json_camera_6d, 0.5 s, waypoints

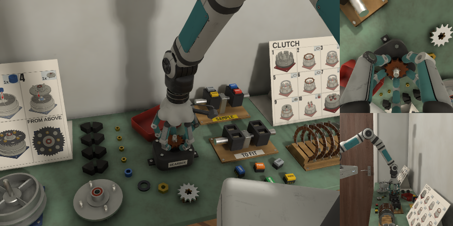R 14 78 856, -5 79 61, -93 20 -32, 52, tips 0 -35 147, 33 -10 146, 20 28 146, -20 27 146, -32 -11 146. Base. Camera 664, 4 -79 -61
{"arm": {"position": [0.014, 0.078, 0.856], "rotation": [0.376, 0.578, -0.724, -0.925, 0.195, -0.325], "gripper": 0.052, "thumb": [0.000, -0.035, 0.147], "index": [0.033, -0.010, 0.146], "middle": [0.020, 0.028, 0.146], "ring": [-0.020, 0.027, 0.146], "little": [-0.032, -0.011, 0.146]}, "base": [0.000, 0.000, 0.000]}

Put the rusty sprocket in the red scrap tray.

{"arm": {"position": [0.015, 0.062, 0.844], "rotation": [0.376, 0.578, -0.724, -0.925, 0.195, -0.325], "gripper": 0.037, "thumb": [0.000, -0.018, 0.140], "index": [0.011, -0.003, 0.136], "middle": [0.006, 0.008, 0.136], "ring": [-0.006, 0.008, 0.136], "little": [-0.010, -0.004, 0.136]}, "base": [0.000, 0.001, 0.000]}
